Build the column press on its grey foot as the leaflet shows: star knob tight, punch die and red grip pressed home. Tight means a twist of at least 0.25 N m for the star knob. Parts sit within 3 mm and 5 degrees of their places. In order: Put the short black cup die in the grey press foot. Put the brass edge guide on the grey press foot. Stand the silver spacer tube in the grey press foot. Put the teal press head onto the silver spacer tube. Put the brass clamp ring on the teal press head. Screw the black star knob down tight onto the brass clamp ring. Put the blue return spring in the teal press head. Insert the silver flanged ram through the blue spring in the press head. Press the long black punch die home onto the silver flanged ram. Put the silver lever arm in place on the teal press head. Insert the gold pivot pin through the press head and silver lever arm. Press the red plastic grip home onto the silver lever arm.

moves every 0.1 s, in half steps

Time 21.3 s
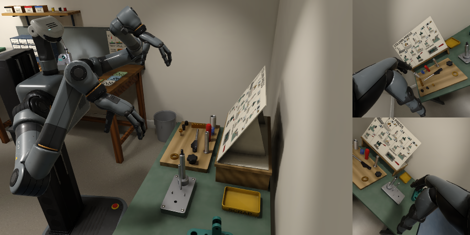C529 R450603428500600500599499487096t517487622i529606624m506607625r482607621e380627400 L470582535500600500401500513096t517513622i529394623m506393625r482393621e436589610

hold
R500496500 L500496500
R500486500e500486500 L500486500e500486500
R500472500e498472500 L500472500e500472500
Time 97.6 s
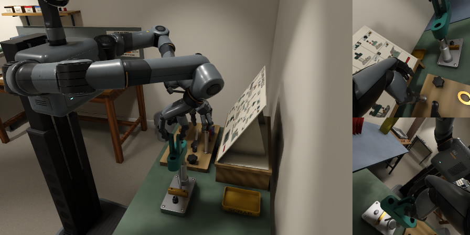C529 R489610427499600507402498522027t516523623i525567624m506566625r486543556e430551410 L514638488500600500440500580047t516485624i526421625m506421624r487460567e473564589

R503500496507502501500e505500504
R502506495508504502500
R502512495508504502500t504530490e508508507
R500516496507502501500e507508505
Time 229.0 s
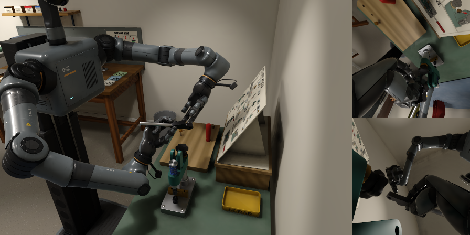C529 R488608440579441483485455588008t516533624i524557625m506558624r486543557e394594386 L504610459451528418528416454034t517479623i526427624m506428624r487460567e482581559

R499484507526512523500t506531486 L504516600490522481500t500499500i500501500m500501500r500500501
R500482509527514524500 L499524603488526477500t501490498i500505499m500505499r500500499
R502482508527514522500 L495532600489528474500t499505501i500499501m500498501r500500501
R501482506527514522500 L493538597488526473500
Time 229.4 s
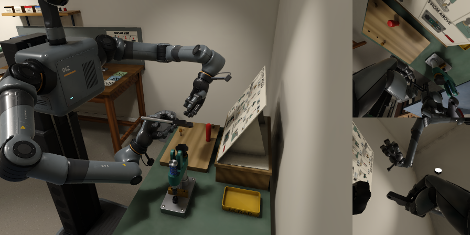C529 R489606440585458467501439579008t517533624i524558625m506557624r486543557e389597385 L504615478442530424509410458023t518471622i526431624m506432624r487460566e477582577

R502482504528512523500 L493542592488524473500
R501484502528512523500 L494544590488524473500
R502484499527512522500e492510502 L495548584489524472500e459486563
R504484498527512524500e495508503 L499552578493522470500
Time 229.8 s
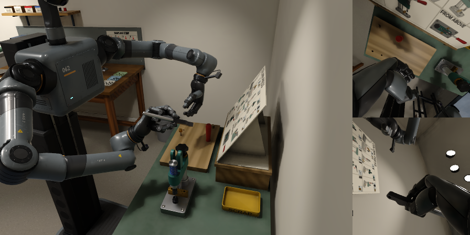C529 R490603440586485451522424561008t517533624i524558625m506557624r486543557e386600386 L502625501435537434479408468031t516477623i526429625m506429625r487460567e468580593

R503484494527510524500e494506501 L501556570496520468500
R503486489528510523500 L502560563498518467500
R503486485528510523500 L503560555500514466500
R503488485528510523500 L506560549504512466500
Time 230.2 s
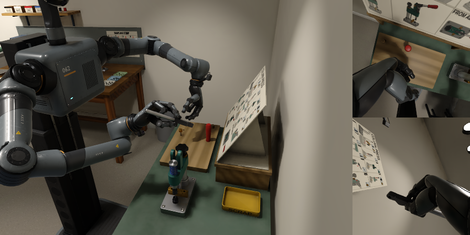C529 R491601438582512444540419542008t518533624i524558625m506557624r486543557e385601386 L503639515437552442453415475031t516477623i526429625m506429625r487460567e459577603

R503490480527508524500 L506558540511512465500
R505490475527508524500 L505552534515510465500
R505490472528508526500e497490495 L503544526518506465500
R504490470528508526500e500484491 L497536520519504467500
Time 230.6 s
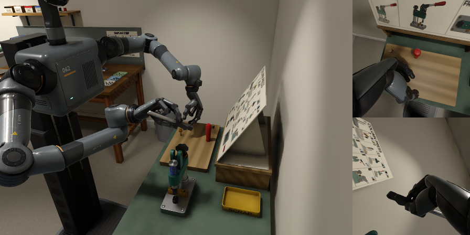C529 R492600433573539444558421522008t518533624i524558625m506557624r486543557e383601386 L504651523449572453431433472031t516477623i526429625m506429625r487460567e455576607

R504490469526506527500 L493526517521504468500
R503492467526506527500 L490518515524504469500
R502494465526504527500 L483508511524502469500
R502496462524502528500 L480502509525502471500
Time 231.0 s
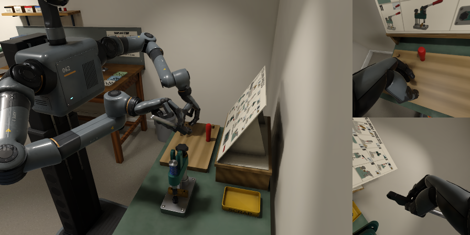C529 R492600426562561451572431506008t518533624i524558625m506557624r486543557e382597383 L503655526464587466418453467031t516477623i526429625m506429625r487460567e453576609

R502496462525502530500 L477496508528502471500
R501498463525502530500e493458483 L474496507528502471500
R498502462525500530500 L474500507526504472500
R496502463524498528500t504531486i498481492m500488494 L473506505524504473500
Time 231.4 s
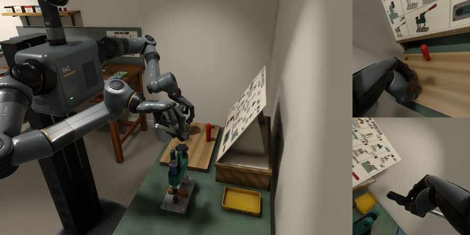C529 R492601417544583466587451492008t518533624i524558625m506557624r486543557e380588380 L498655529485598487409481462031t516477623i526429625m506429625r487460567e453579608

R494506464526496527500 L477510503520504478500
R494508464527496529500 L483514502517504484500
R494512463525496530500 L491516500510502490500
R493514465525496530500 L496514500
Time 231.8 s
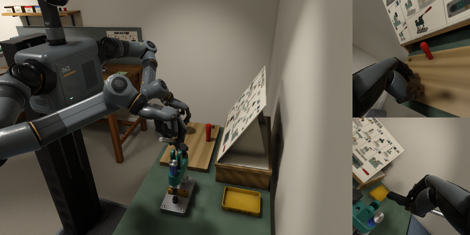C529 R490603410525595484595473488008t517533623i524558625m506558624r486543557e376581377 L494657530498600499407498463031t516477623i526429625m506429625r487460567e453586606

R492516468526496527500 L498508501502500499500
R491518471526494527500
R490522473526494527500 L500500500
R494526480526496527500
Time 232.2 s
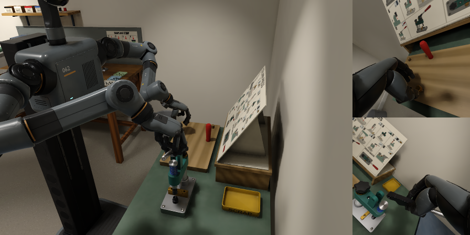C529 R488608404505600504599495489008t517533623i524558625m506558624r486543557e376578377 L494659530499600500407499463031t516477623i526429625m506429625r487460567e453587606

R495532491522498524500
R500532500518498520500
R500526504511500512500
R500516504506500506500
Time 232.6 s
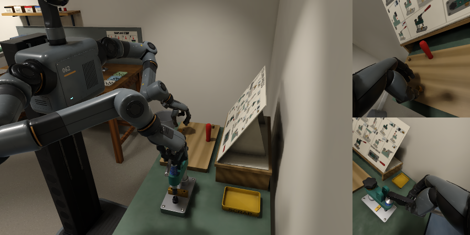C529 R487615404491598518599511490008t517534623i524558625m506558624r486543557e380579377 L494659530499600500407499463031t516477623i526429625m506429625r487460567e453587606

R499508503
hold
hold
R499504507501496502500t504529487 L498504501500502500500
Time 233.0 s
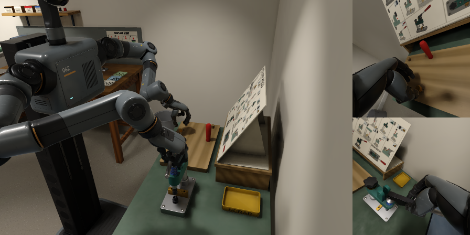C529 R487616404490598519599512491008t517534623i524558625m506558624r486543557e380580378 L494659530499600499407499463031t516477623i526429625m506429625r487460567e453587606

R499508512502494504500t504527489i499482493m500489495 L498510501
R502508512t504526490i499483494m500490495 L500518500
R505506509500498500500t504525490i499484494 L499522498499500498500
R508504507 L500524500
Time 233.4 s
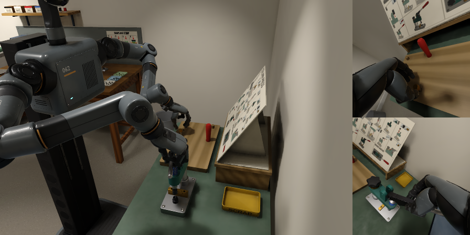C529 R488619407488597519599514494008t517533624i524558626m506558624r486543557e382581378 L494663529499600499407499464031t516477623i526429625m506429625r487460567e452589606

R511502503t503524491 L498524501t500497500i500504500m500503500
R513500502m500491495 L498520501500502500500t500495500i499506500m500505500
R510500501t503523491 L500512500t500495500i499506500m500505500
R500500504498506496500 L500506500t500496500i499506500m500505500
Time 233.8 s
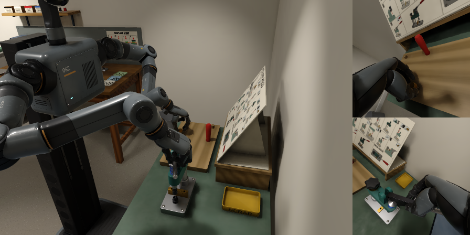C529 R490619407488597519599514493008t516533623i524558626m506558624r486543557e384582379 L494666529499600499406499465021t517473623i525435625m506434625r487460567e452591605

R489500506498514492500 Lt500496500i499506500m500505500
R482498509496520488500e467498493 Li499506500m500505500
R480500513498522488500e467494493 Lt500496500i499507500m500505500
R480502518498522488500e468500495 Lt500496500i499507500m500505500
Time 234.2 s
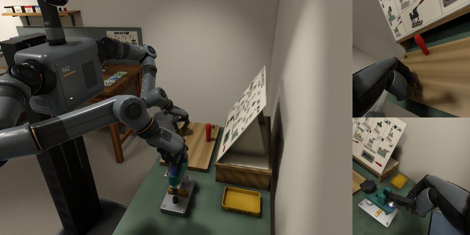C529 R488619407497598518598506480008t515533623i524557625m506559624r486543557e378581378 L494666529499600499406499465013t517470624i525441625m506439625r487460567e452591605

R482504521497520490500 Lt500501500i500502499m500506500
R488504520499512494500t506522492i499485494 Lt501492498i500505498m500503498r500500499
R497504520 L500500504t502483494i499508496m500506496r500500497
L501500506t503478493i499509497m500506496
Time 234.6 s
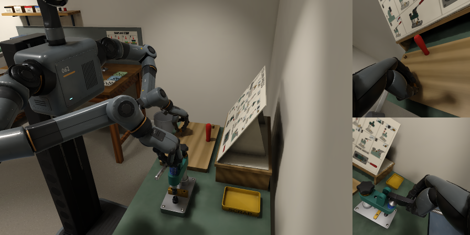C529 R485619408505599516595500470008t515533623i524557625m506559624r486543557e374582377 L494666529499600499406499465009t516468623i524444625m506441624r487460565e452592605

Lt502484495i499507497m500506497r500500497
R501502518t508523492m500490496 Lm500507497r500500497
R500500516 Lt502485495i499508497r500500497
R499498512 Lr500500497
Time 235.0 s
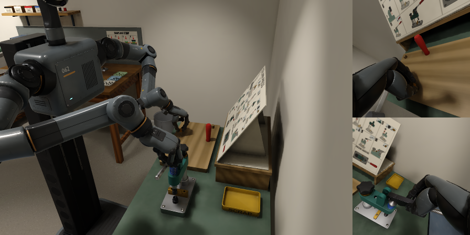C529 R485619408504599516596501470008t515533623i524557625m506558624r486543557e374582377 L494666529499600499406499465009t517467623i524444625m506441624r487460561e452591605

R498494505501494502500 Lt502484495m500508496r500500497
R499492498502492504500 Li499509497
R501490490504486507500 L501500502t502483495r500499498
R505490484504482512500 Lt502482494m500509496r500499498
